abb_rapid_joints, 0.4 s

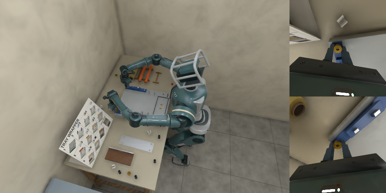R joints 96 18 -100 58 -81 86 161, 594 -134 65, 0 0 -100, -85 53 1, 24. L joints 96 21 -99 61 -82 86 -162, 592 145 67, 1 -1 -100, -36 -93 0, 24. Torso joints 286. Base. Camera 65 904 1334, 20 -59 -78, -96 -27 -5
T_ROB_R: MoveAbsJ [95.9,18.4,-99.6,58.2,-80.8,86.4,161.3], vmax, fine, tool0;
T_ROB_R: g_MoveTo 24.3;
T_ROB_L: MoveAbsJ [96.1,21.0,-99.1,61.2,-81.9,86.0,-161.7], vmax, fine, tool0;
T_ROB_L: g_MoveTo 24.3;
Set_torso [286.2];
Set_base [0.0,0.0,0.0];

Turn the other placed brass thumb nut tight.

T_ROB_R: MoveAbsJ [96.1,18.5,-99.8,58.2,-80.6,86.4,167.2], vmax, fine, tool0;
T_ROB_R: g_MoveTo 19.4;
T_ROB_L: MoveAbsJ [96.4,20.7,-99.8,60.8,-81.2,85.9,-168.1], vmax, fine, tool0;
T_ROB_L: g_MoveTo 19.4;
Set_base [-0.1,0.1,0.0];
